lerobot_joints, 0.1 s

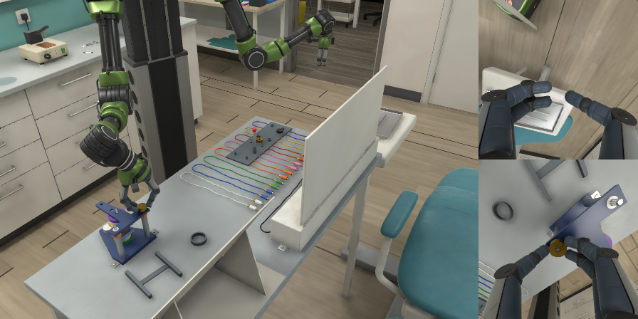R joints 25 23 80 41 -107 91, 576 -377 137, 0 -1 -100, -26 -97 1, 22, tips 0 -22 145, 12 18 147, -12 17 147. L joints 74 13 102 -30 -89 -134, 163 709 181, 0 0 -100, -60 80 -1, 17, tips 0 18 130, 12 -17 131, -12 -16 130. Torso joints 756. Base. Camera 1532 -634 909, -71 44 -55, 55 84 -3
{"right_j1.pos": 25.2, "right_j2.pos": 23.5, "right_j3.pos": 79.9, "right_j4.pos": 41.0, "right_j5.pos": -106.7, "right_j6.pos": 90.6, "right_grip.pos": 18, "right_thumb_x.pos": 0.0, "right_thumb_y.pos": -22.1, "right_thumb_z.pos": 145.5, "right_index_x.pos": 11.5, "right_index_y.pos": 17.8, "right_index_z.pos": 146.7, "right_middle_x.pos": -11.5, "right_middle_y.pos": 16.9, "right_middle_z.pos": 146.8, "left_j1.pos": 74.2, "left_j2.pos": 13.3, "left_j3.pos": 102.2, "left_j4.pos": -30.4, "left_j5.pos": -88.8, "left_j6.pos": -134.2, "left_grip.pos": 14, "left_thumb_x.pos": 0.0, "left_thumb_y.pos": 17.8, "left_thumb_z.pos": 129.7, "left_index_x.pos": 11.5, "left_index_y.pos": -17.1, "left_index_z.pos": 131.3, "left_middle_x.pos": -11.5, "left_middle_y.pos": -15.9, "left_middle_z.pos": 130.2, "t1.pos": 756.3, "forward.pos": 0.0, "left.pos": 0.0, "turn_left.pos": 0.0}

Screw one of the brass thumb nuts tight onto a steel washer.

{"right_j1.pos": 25.5, "right_j2.pos": 21.3, "right_j3.pos": 83.2, "right_j4.pos": 40.9, "right_j5.pos": -100.6, "right_j6.pos": 100.2, "right_grip.pos": 0, "right_thumb_x.pos": 0.0, "right_thumb_y.pos": -0.1, "right_thumb_z.pos": 134.5, "right_index_x.pos": 11.5, "right_index_y.pos": -0.2, "right_index_z.pos": 138.7, "right_middle_x.pos": -11.5, "right_middle_y.pos": -0.1, "right_middle_z.pos": 138.8, "left_j1.pos": 74.4, "left_j2.pos": 13.3, "left_j3.pos": 102.2, "left_j4.pos": -30.3, "left_j5.pos": -88.8, "left_j6.pos": -134.3, "left_grip.pos": 14, "left_thumb_x.pos": 0.0, "left_thumb_y.pos": 17.3, "left_thumb_z.pos": 129.7, "left_index_x.pos": 11.5, "left_index_y.pos": -17.6, "left_index_z.pos": 131.2, "left_middle_x.pos": -11.5, "left_middle_y.pos": -16.0, "left_middle_z.pos": 130.2, "t1.pos": 756.2, "forward.pos": 0.2, "left.pos": 0.0, "turn_left.pos": 0.0}
